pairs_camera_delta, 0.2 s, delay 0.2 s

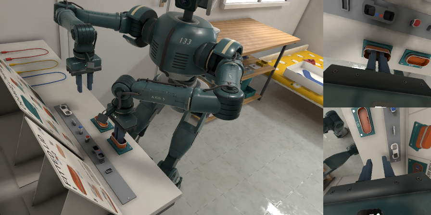R -287 -74 935, -16 80 58, -76 28 -59, 28. L -147 106 865, -17 80 58, -63 -54 56, 8. Base. Camera 1429, 17 -79 -58

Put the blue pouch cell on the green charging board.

R: position x=-1 y=+1 z=+0 rotation rx=+0.1 ry=+0.1 rz=+0.0 | L: position x=+1 y=-2 z=-2 rotation rx=+0.1 ry=+0.1 rz=-0.1 grip=-8 | base forward=+0 left=+0 turn_left=+0.0
